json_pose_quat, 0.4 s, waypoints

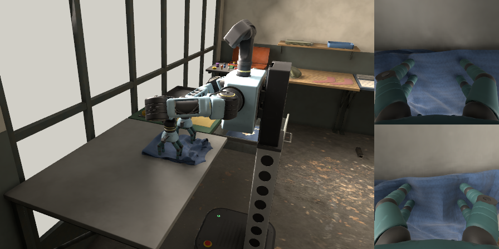R 375 -100 761, -1 0 -100, -100 3 1, 90, tips 19 -55 131, 19 51 131, -19 52 132, -19 -55 131. L 381 95 763, -1 0 -100, 100 -2 -1, 84, tips 19 52 131, 19 -49 131, -19 -48 132, -19 49 131. Base. Camera -143 1304 1512, 31 -86 -40, -94 -35 3
{"right": {"position": [0.375, -0.100, 0.761], "rotation": [0.002, 0.695, -0.719, -0.004], "gripper": 0.090, "thumb": [0.019, -0.055, 0.131], "index": [0.019, 0.051, 0.131], "middle": [-0.019, 0.052, 0.132], "ring": [-0.019, -0.055, 0.131]}, "left": {"position": [0.381, 0.095, 0.763], "rotation": [0.002, -0.715, -0.699, 0.003], "gripper": 0.084, "thumb": [0.019, 0.052, 0.131], "index": [0.019, -0.049, 0.131], "middle": [-0.019, -0.048, 0.132], "ring": [-0.019, 0.049, 0.131]}, "base": [0.000, 0.000, 0.000]}

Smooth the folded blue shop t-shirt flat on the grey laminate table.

{"right": {"position": [0.369, -0.099, 0.762], "rotation": [0.002, 0.696, -0.718, -0.003], "thumb": [0.019, -0.054, 0.132], "index": [0.019, 0.052, 0.132], "middle": [-0.019, 0.051, 0.131], "ring": [-0.019, -0.052, 0.132]}, "left": {"position": [0.375, 0.096, 0.762], "rotation": [0.002, -0.716, -0.698, 0.002], "thumb": [0.019, 0.051, 0.132], "middle": [-0.019, -0.047, 0.133]}, "base": [-0.079, 0.002, 0.003]}
